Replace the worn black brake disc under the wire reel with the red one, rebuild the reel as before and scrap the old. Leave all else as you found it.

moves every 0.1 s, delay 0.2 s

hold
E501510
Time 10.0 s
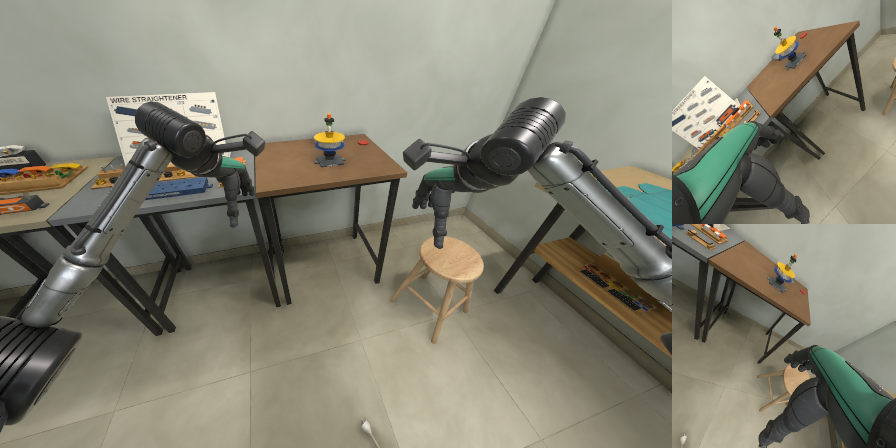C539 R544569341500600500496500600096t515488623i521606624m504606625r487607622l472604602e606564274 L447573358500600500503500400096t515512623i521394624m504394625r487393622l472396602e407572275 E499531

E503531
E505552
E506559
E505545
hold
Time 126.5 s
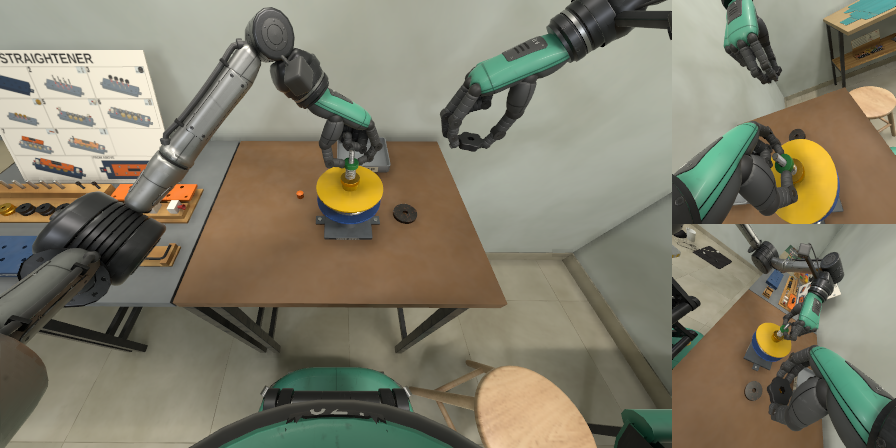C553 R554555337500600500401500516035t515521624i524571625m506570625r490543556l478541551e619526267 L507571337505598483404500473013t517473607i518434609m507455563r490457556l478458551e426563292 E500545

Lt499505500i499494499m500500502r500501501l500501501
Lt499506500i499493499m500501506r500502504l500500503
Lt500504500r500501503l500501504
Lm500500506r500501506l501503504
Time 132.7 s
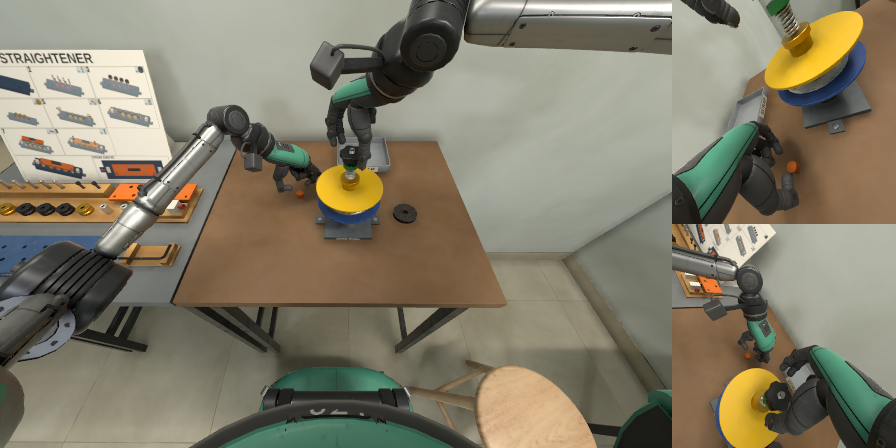C553 R503563341500600500448500585067t514505624i524587625m506586625r490540563l478540557e596512288 L476605357499600500408499461017t517476606i517430608m506456574r490460567l479461559e413573280 E500545

R480500511500491500500t502507500r500500502
R488500516501491500500t500511500r500500502l501500501e489501507
R497500520501491501500t496512500
R507500519501491501500t492511500
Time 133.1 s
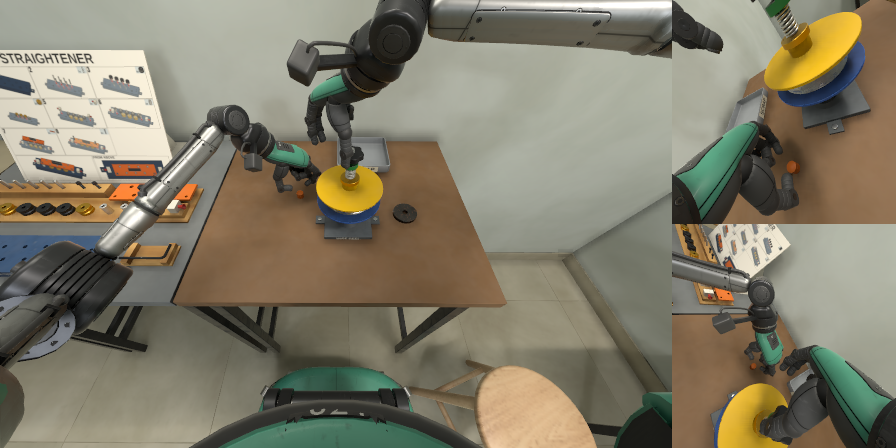C553 R495563344500600499438501579071t522501624i524587625m507587625r490540565l478540558e590513292 L476605358499600500408500461017t517476606i517430608m506456574r490460567l479461559e414573280 E500545

R515500514500491500500t489508500l500499501
R520501505500491500500t486501500
R520501496500491500500t489494500
R516502487500490500500t493489500
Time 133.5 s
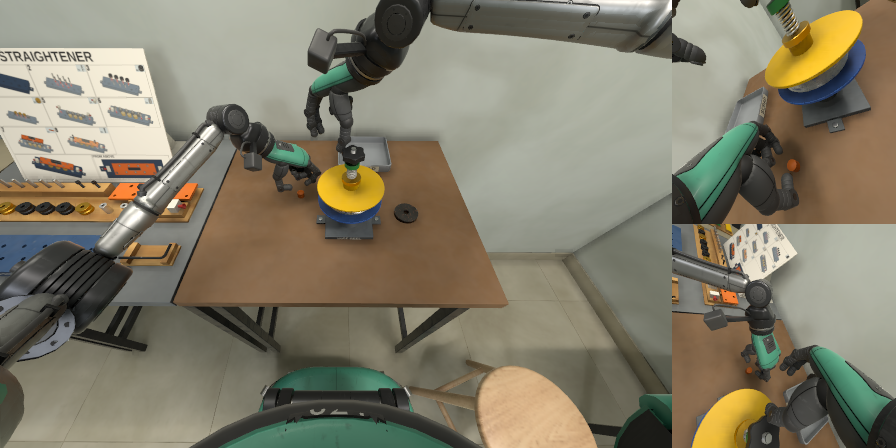C553 R499562349500600500430500571052t516520624i524587625m507587625r490540566l479539560e591515291 L476605357500600500408500461017t517476606i517430608m506456574r490460567l479461559e414573279 E500545

R510501480500490500500t498486501
R501501477500491500500t503486501
R492500477500492500500t507489501
R484500482500492500500t510494500e496497502
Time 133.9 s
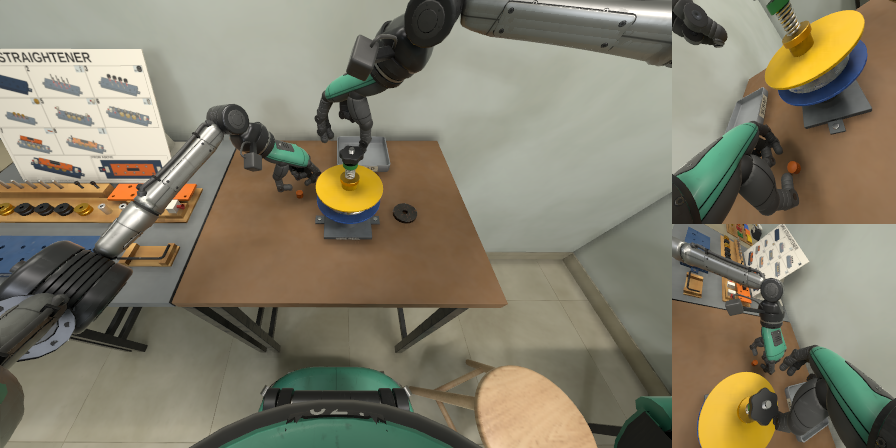C553 R503563343500600500421500561064t504508624i524587625m507587625r490540566l479539560e597517289 L476604357499600500408499461017t517476606i517430608m506456574r490460567l479461559e413573279 E500545

R480500489500491500500t511500501
R479499498500491501500t510505501
R480500506500491501500t506508501
R486500514500491500500t501511501
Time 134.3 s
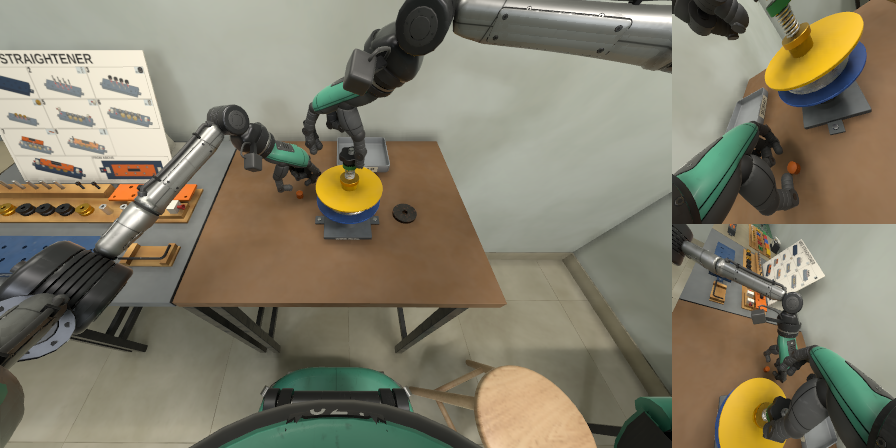C553 R496563339500600500414500551075t517496624i524587625m507587625r490540566l479539560e594517291 L476605358499600500408499461017t517476606i517430608m506456574r490460567l479461559e413573280 E500545

R494500518500491500500t496512500
R504500517500491500500t493510500
R513501515500491500500t490507500
R519501508500491500500t488499500
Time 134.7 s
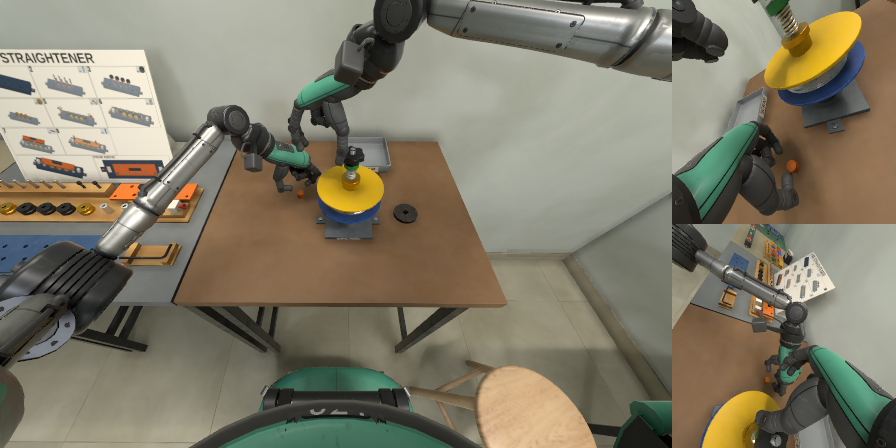C553 R493563343500600500409500541060t528512624i524587625m507587625r490540566l479539560e589520294 L476605358500600500408500461017t517476606i517430608m506456574r490460567l479461559e414573280 E500545

R522502500500491500500t485492500
R521502489500491500500t487485501
R516502481500491500500t493479501
R506501476500491501500t502480500e513501492
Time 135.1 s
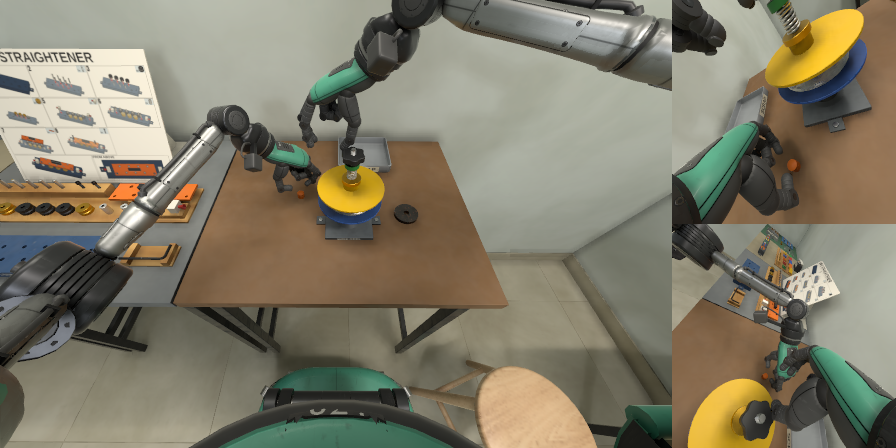C553 R499563344500600500404500529052t507520623i524587625m507587625r490540566l479539560e593522292 L476605357500600500408500461017t517476606i517430608m506456574r490460567l479461559e414573279 E500545

R496500476500491501500t508487500
R487499480500491500500t510494501
R482500487500491500500t510500501
R480500496499492500500t508505501
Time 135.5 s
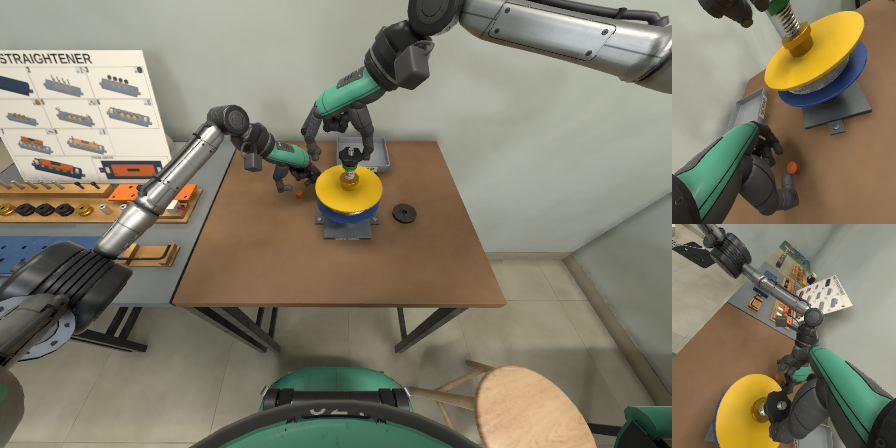C553 R499563336500600500401500517075t509496623i524587625m507587625r490540566l479539560e595523291 L476605357499600500408499461017t517476606i517430608m506456574r490460567l479461559e413573280 E500545

R481500504500492500500t504509501
R486500512500491500500t498511501
R492500517500491500500t493512501
R503501519500491500500t488509500
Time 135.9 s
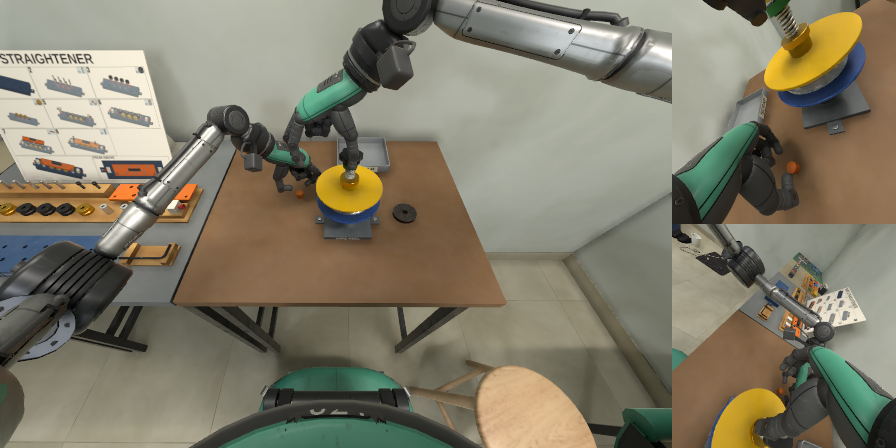C553 R492563336500600500400500505071t527501624i524587625m507587625r490540566l479539560e588524295 L476605358499600500408500461017t517476606i517430608m506456574r490460567l479461559e414573280 E500545

R512502518501491501500t485504500
R520503511501490501500t486495500
R524503503500490500500t488488500
R523503492500491499500t493482500e513502494
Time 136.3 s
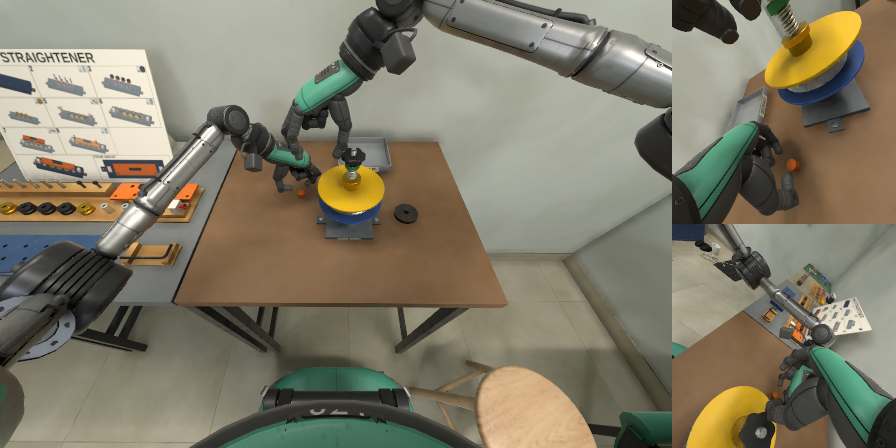C553 R494563341499600500400499493049t515523623i524587625m507587625r490540566l479539560e586526296 L476605357500600500408500461017t517476606i517430608m506456574r490460567l479461559e414573279 E500545

R519501484500492500500t500480500e513500494
R511500485499495500500t507485500
Rt511492501
R500500498500500500500t509498501
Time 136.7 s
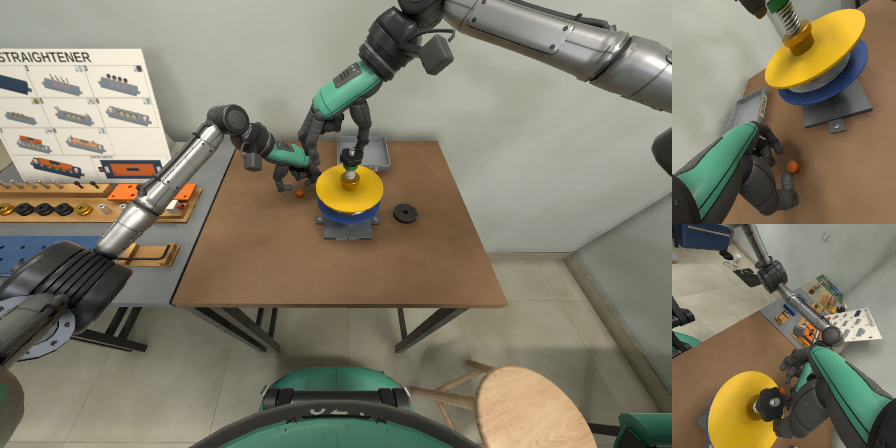C553 R501564337500600500402500482070t506501623i524587625m507587625r490540566l479539560e590527294 L476605357499600500408499461017t517476606i517430608m506456574r490460567l479461559e413573279 E500545

Rt507501501
Rt505504500
R500500499500499500500t504506500
R498500490500492500500t502507500
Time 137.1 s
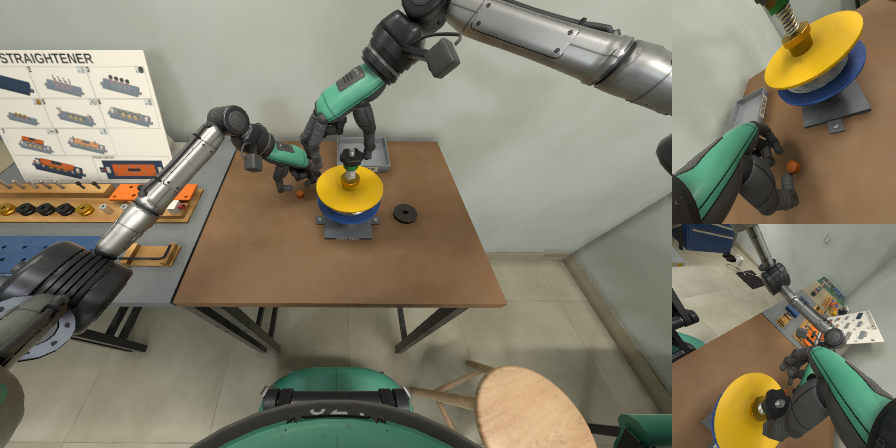C553 R501564337500600500402500482073t515499624i524587625m507587625r490540566l479539560e590527294 L476605357499600500408499461017t517476606i517430608m506456574r490460567l479461559e414573279 E500545

R495499480500485500500t502507501
R490499477500480500500t501507501
R485500481500479500500t500509501
R482500490500479500500t498511500
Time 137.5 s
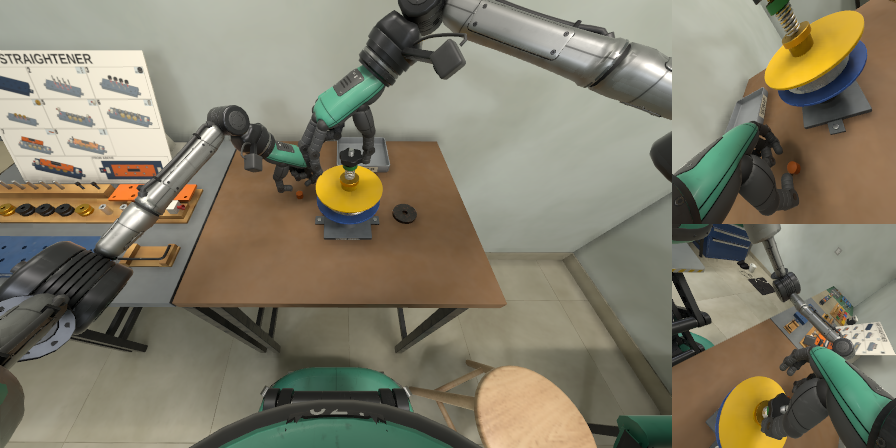C553 R500564331500600500406500465072t519500624i524587625m507587625r490540566l479539560e588528295 L476605357499600500408499461017t517476606i517430608m506456574r490460567l479461559e413573279 E500545

R481500499500479500500t494511500e469499513
R482500510500479500500t490509500e463497513
R485501520500479500500t488503500e457498513
R501501524500479500500t489497500e465499509
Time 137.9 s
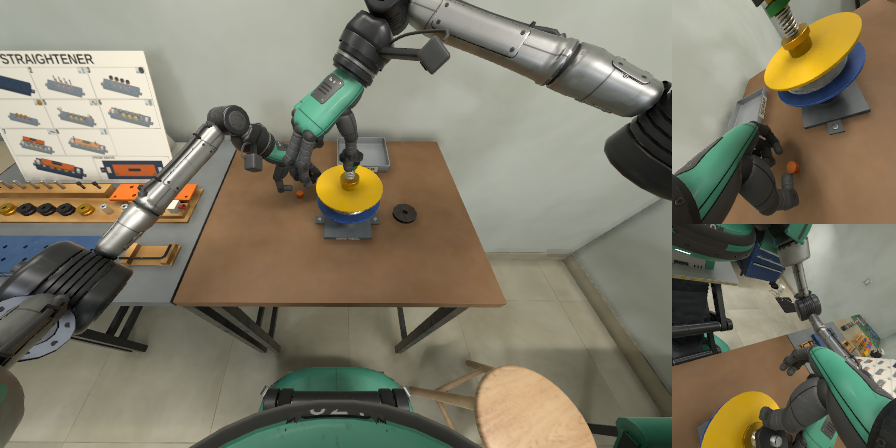C553 R493564329500600500420500440057t521515624i524587625m507587625r490540566l479539560e577528300 L476605358499600500408499461017t517476606i517430608m506456574r490460567l479461559e414573280 E500545

R519501522500479501500t497494500e477499506
R534499512500479501500t501494500e496498501
R538499500500480500500t503500500i500498500m500498500
R528499498500486499500t502504500
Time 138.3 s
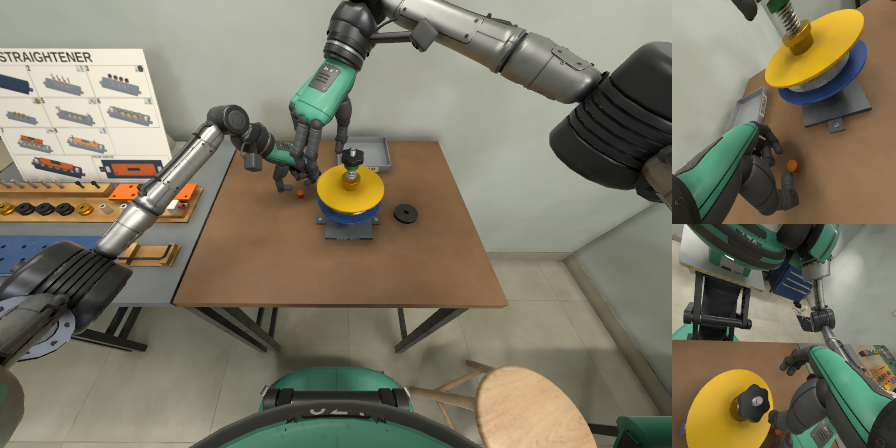C553 R499564337499600500441499419062t513510624i524587625m507587625r490540566l479539560e568528301 L476605357500600500408500461017t517476606i517430608m506456574r490460567l479461559e414573279 E500545

R513499502t502515499i499493500m499493499r500500498l500501498
R503499503t501503500i500496500m500496500r499500500l501500500
Rt500503500i500495500m500495500r500500501
Rt500502500i500495500m500496500r500500501l500500501
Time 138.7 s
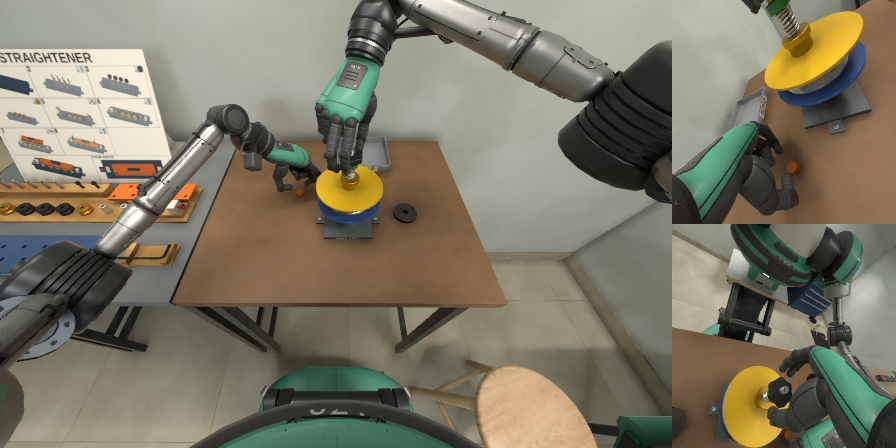C553 R506564337500600500451500413048t515518624i523581625m506581625r490540565l479539559e570528301 L476604357499600500408500461017t517476606i517430608m506456574r490460567l479461559e414573279 E500545

Rt500503500i500495500m500495500
Rt500503500i500495500m500495500
Rt500498500i500495500m500495500
Rt500498500i500495500m500495500
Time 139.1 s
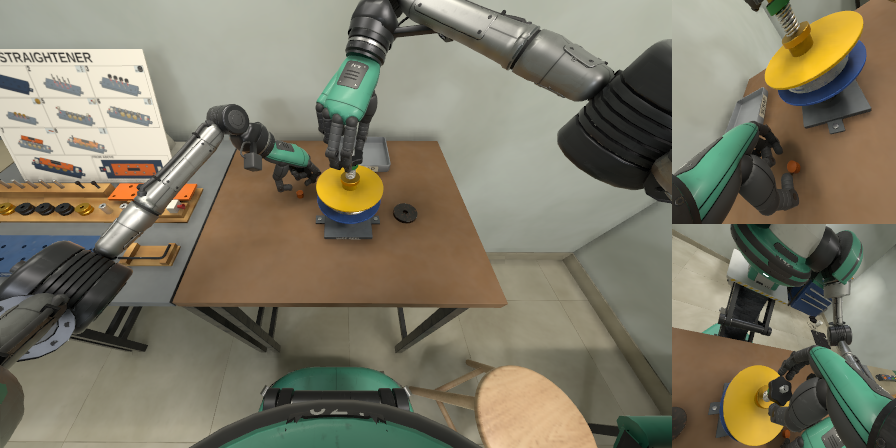C553 R506564337500600500451500413042t515519624i524576625m506576625r490540566l478539560e570528301 L476604357499600500408499461017t517476606i517430608m506456574r490460567l479461559e413573279 E500545

R500500499i500495500m500495500
Ri500499500m500495500
Rm500498500
Rt501519497i499491498m500493498r500500499l501500499
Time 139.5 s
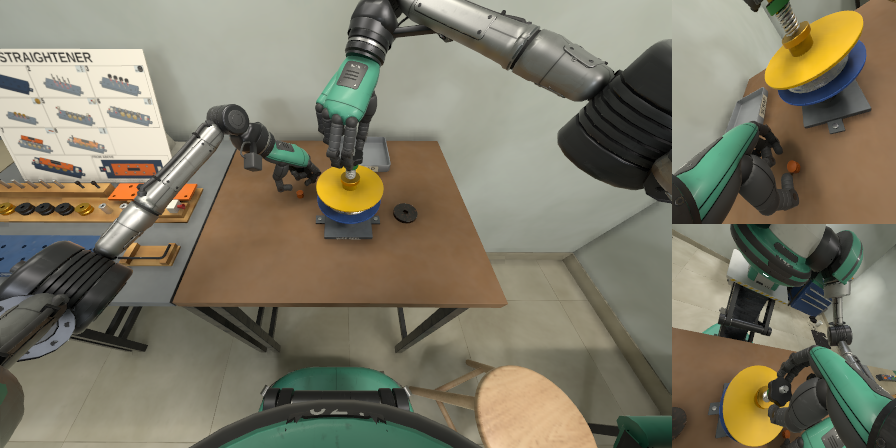C553 R506564337500600500451500413039t515517624i524571626m506570625r490540566l478539560e570528301 L476604357500600500408500461017t517476606i517430608m506456574r490460567l479461559e414573280 E500545

Rt503533490i498483495m499486494r500500497l501500497
Rt503529492i498485496
R500500500500501500500t503532490i498483495m499484494r500500497l501500497
R500500500500511500500i498482495m500484494r500500497
R500500500500523500500t504533489r500500497l500500498
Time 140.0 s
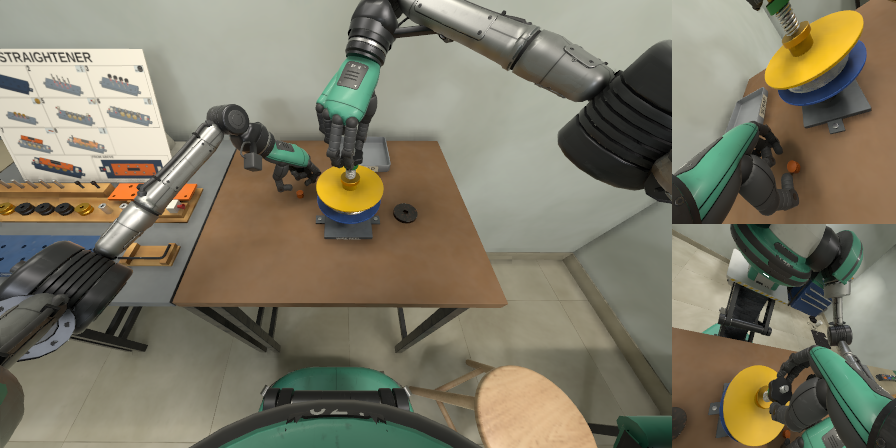C553 R506564337500600500451500413034t515521624i523570625m505569625r490540563l479539557e570528301 L476605357499600500408500461017t517476606i517430608m506456574r490460567l479461559e414573279 E500545

R500500500501537500500t504534488i498481494r500500497l500500498e537501489
R500500500501546500500t505539485i498479493m500482492r500500497l500500498
R501500500500550500500t505543482i497477492m499479491l500501498
R501500500500551500500t506544481i497476492r500501498l500501498e543495478
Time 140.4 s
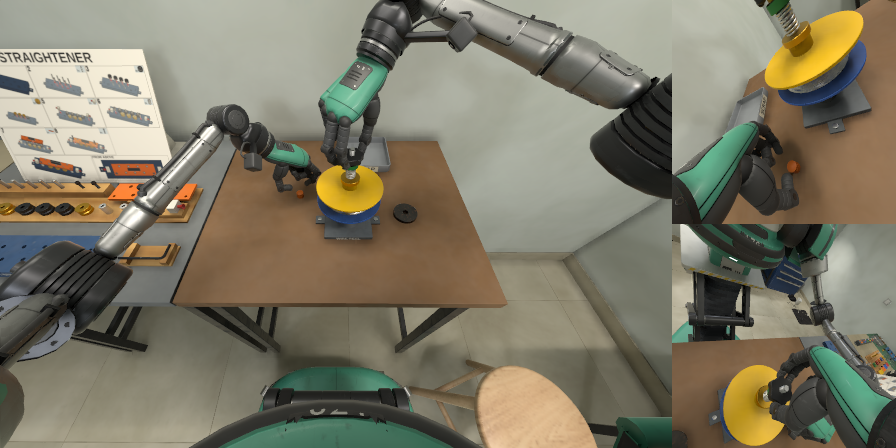C553 R506564338501600500417501444033t514521624i524570625m506569625r490540559l479539554e583528298 L476605357500600500408500461017t517476606i517430608m506456574r490460567l479461559e414573279 E500545

R500500500500552500500
R500500500501552500500r500501499l500501499
R500500500501552500500e523480481
R500500499501551500500r499501499l500501499
